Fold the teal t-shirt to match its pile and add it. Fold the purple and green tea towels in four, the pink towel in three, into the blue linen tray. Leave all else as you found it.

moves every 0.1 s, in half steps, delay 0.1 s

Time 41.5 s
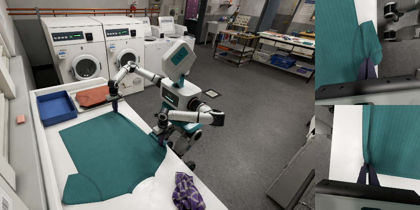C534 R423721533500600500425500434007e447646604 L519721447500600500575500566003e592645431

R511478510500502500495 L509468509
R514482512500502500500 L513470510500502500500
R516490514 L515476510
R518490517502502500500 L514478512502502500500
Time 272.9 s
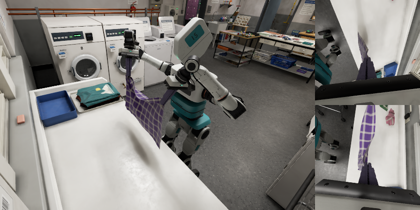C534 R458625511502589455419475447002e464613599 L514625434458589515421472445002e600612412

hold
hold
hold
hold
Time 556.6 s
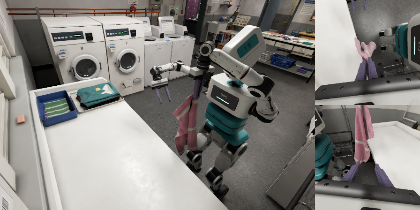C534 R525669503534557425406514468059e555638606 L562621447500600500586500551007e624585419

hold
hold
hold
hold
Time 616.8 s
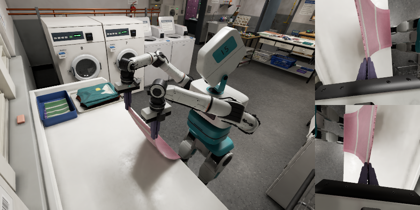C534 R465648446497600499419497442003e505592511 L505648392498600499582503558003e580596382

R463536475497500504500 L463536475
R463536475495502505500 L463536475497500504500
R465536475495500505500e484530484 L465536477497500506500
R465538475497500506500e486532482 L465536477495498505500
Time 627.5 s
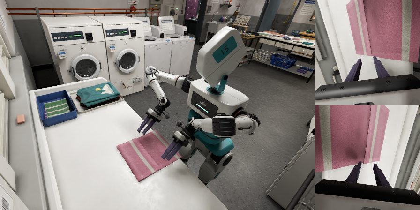C534 R483707460442570458443429460046e495636553 L524704405441569459557572540046e575610376

B496500500
B486500499
B471500497
B458500496
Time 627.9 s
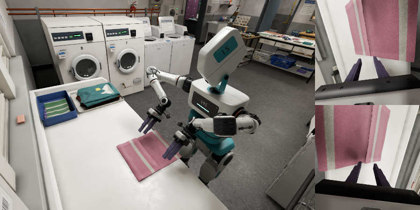C534 R485707461442570459442429460046e497636555 L526705407441570459557572540046e577610377

B448500495
B443500495
R500500500 B442500495
B445501495
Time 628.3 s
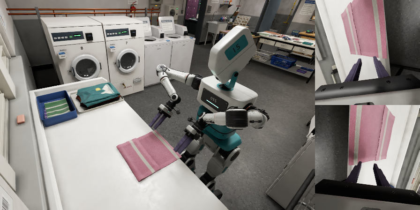C534 R506707476441570459442429461046e516636568 L545704421440569460558572539046e593610389

B453501496
B465500497
L498502498 B479500498
hold
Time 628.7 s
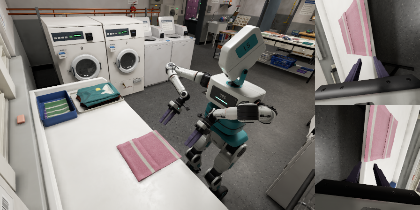C534 R521706487441570460442428462046e535636580 L560704432440569460558572538046e609610401

hold
hold
hold
hold
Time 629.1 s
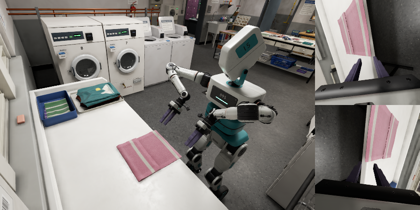C534 R522707488441570460442429461046e536636581 L561704432440570460558572538046e611610401

hold
hold
R500502500 L500502500
R500512500e500514500 L500512500e500514500
R500530500e500530500 L500530500e500530500
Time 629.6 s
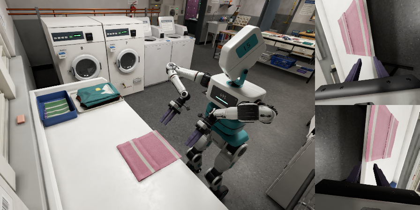C534 R522707488441570460442429462046e536636581 L561704432440569460558572538046e611610401

R500544500e500542500 L500544500e498542500
R500548500e498544498 L500548500e496546501
R500546500e498542498 L500546500e496544501
R500536500e500538500 L500536500e502536500
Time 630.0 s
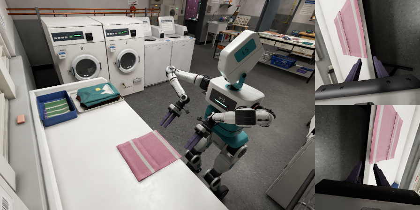C534 R522715488441570460442429461046e536644581 L561713432440570460558572538046e610618402

R500520500e503526505 L500520500e508524499
hold
hold
hold
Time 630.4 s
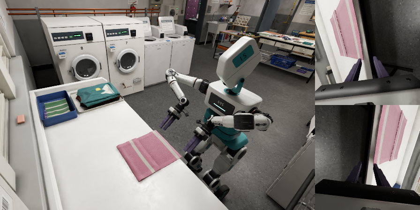C534 R522721488441570460442429461046e536650581 L561718432440569460558572538046e611624402

hold
R498502500500500500523 L498502500500500500523
R495504495 L494504497
R487506490500500502522 L489510494500498502522
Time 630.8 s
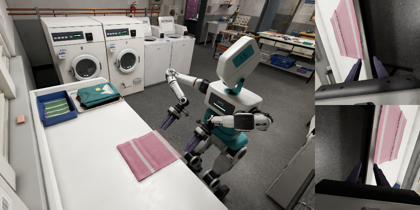C534 R522720488441570460442428462046e536649581 L561718432440569460558572538046e611624402

R480506485497498504500 L481514489
R474506480497498504500 L476516487498498502520
R472504480497498504500 L474512484497498504500
R473502478497498504497 L474510482497498504500
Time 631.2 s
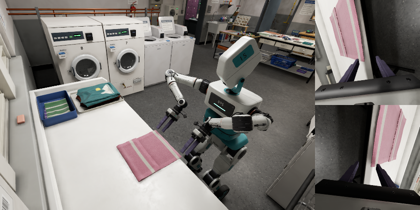C534 R517722484440568459444427462068e535650579 L557721430440568459556573538066e610626402

R472502480497498504500 L472506482497498504500
R472500480497498504500 L472502482497498504500
R472498480 L472498482497498504500
R474494480498498502500 L474496482
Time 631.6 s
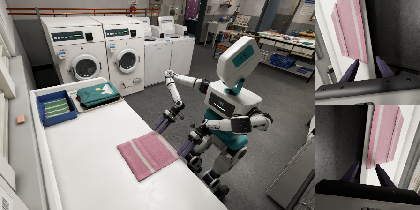C534 R512722480438566457446425462065e534651577 L551722426439566457554575538066e609628401

R478494485e496492487 L478494485500500502500e505492497
R483494490500500502500 L486494488
R493496495 L493496495
L498498498
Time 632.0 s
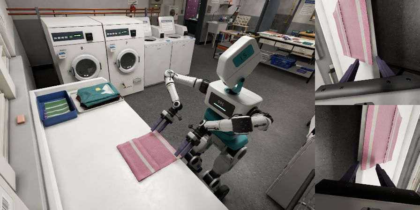C534 R507721476438565456447424462065e533649574 L547721423438565456553576537066e610627401

hold
R500500500
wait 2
L498502500
R500502500
hold
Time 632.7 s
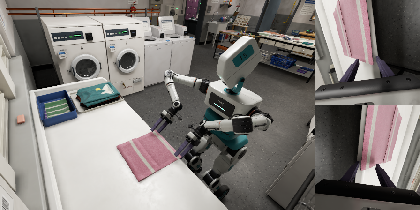C534 R507721476438565456447424463065e533649574 L546721423438565456553576537066e610627400

hold
hold
R498498498 L500498498500500502497
R498494498500500502497 L498494498
R498490498 L499490496
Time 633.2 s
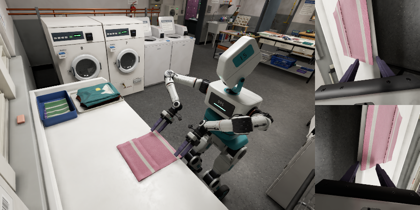C534 R507721476438565456447424462065e533649574 L546721423437564456552577537066e610628400

R500486498 L498488498
R500486498498500500500 L498488498
R500486500498502500497 L498486498500500500496
R500486500 L500486500
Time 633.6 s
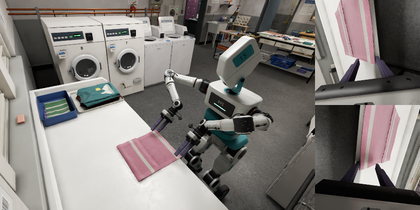C534 R506718476437564456448423463062e533649574 L546718422437564456552577537063e611626400

R500486498500500500497 L500486500500500500497
R498486498 L498486500
R496488499500500500496 L496488497500500500496
R494488497 L494490497
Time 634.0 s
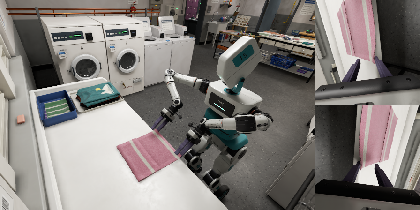C534 R506715476437564456447423464056e534647575 L546715422437564456552577537056e612624399

R493490495500500500496 L493490495500500500496
R491494493 L491492493
R489498492 L491496493
R491500495 L491500495
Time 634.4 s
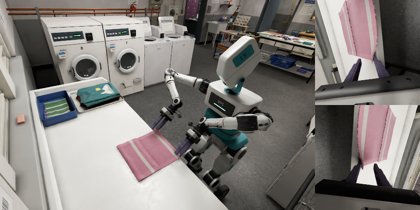C534 R505713475437564456447423464048e534646575 L544713421437564456552577537048e614623399

R495500495 L495502495
hold
R500500500500500500497 L498500498500500500497
R500500502500500500497 L498500500500500500497
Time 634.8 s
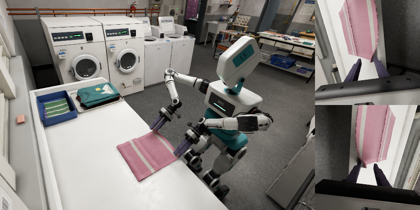C534 R503713474437564456448423463048e533646574 L543713420437564456552577537048e614623398

hold
hold
hold
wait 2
R502504500500500500489 L504502503500500500489
